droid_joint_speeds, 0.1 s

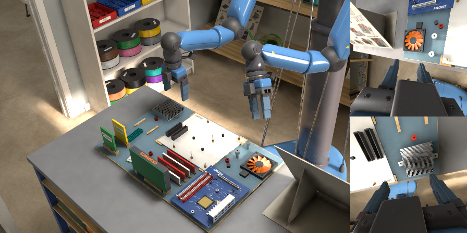R joints 3 24 85 0 -109 -3, 571 -245 121, 0 0 -100, 0 -100 0, 94. L joints -31 9 105 -39 -107 11, 498 120 156, 34 50 -80, -1 -85 -53, 44. Torso joints 790. Base. Camera 1414 819 1088, -48 -62 -63, -74 66 -9

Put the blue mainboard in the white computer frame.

[0.00, -0.01, 0.03, 0.00, -0.01, 0.00, 0.00, -0.01, -0.01, 0.02, 0.00, -0.01, 0.00, 0.54, 0.000, 0.143, 0.053, 0.03]
